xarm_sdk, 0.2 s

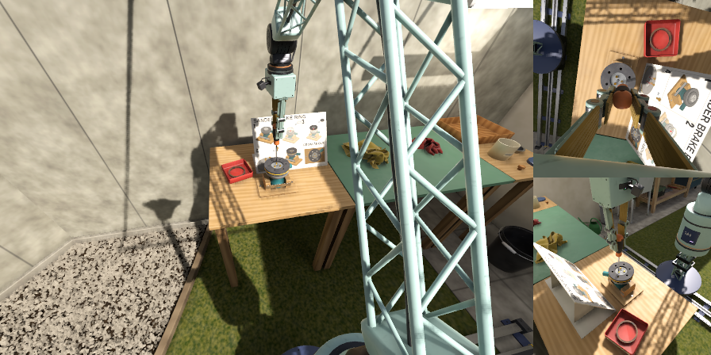R 851 -4 316, 0 0 -100, 100 9 0, 32. Base. Camera 62 194 778, 73 -14 -67, -19 -98 0
arm.set_servo_cartesian([850.7, -3.9, 315.9, -179.8, 0.0, 95.1])
arm.set_gripper_position(152)
base.move(0.0, 0.0, 0.0)

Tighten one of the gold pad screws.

arm.set_servo_cartesian([850.7, -3.9, 316.9, -179.8, 0.0, 113.6])
arm.set_gripper_position(5)
base.move(0.1, 0.1, 0.0)
